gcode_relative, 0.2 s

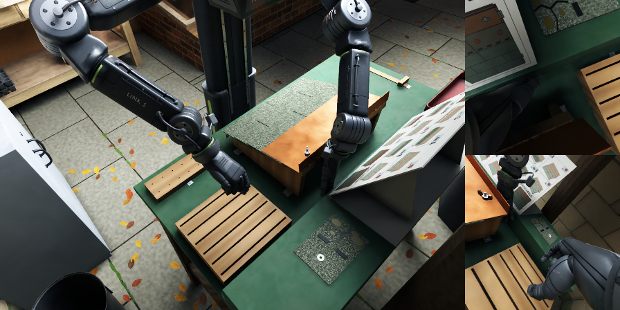R 370 -382 1002, -1 1 -100, 96 29 0, 29, tips 12 10 104, 13 68 105, 5 36 62, -8 34 56, -18 33 50. L 428 -163 895, -68 -38 -62, -65 -9 76, 24, tips 47 -87 62, 22 -120 81, 3 -128 86, -15 -119 85, -33 -103 72. Base. Camera 724 -628 1625, -53 38 -76, 65 76 -8

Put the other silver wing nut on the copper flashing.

T1 G91 G1 X0.3 Y-0.1 Z-0.2
T2 G91 G1 X0.4 Y-0.2 Z1.6 A0.0 B0.0 C0.0 S24.3
T2 M100 (middle) -0.2 0.0 -1.1
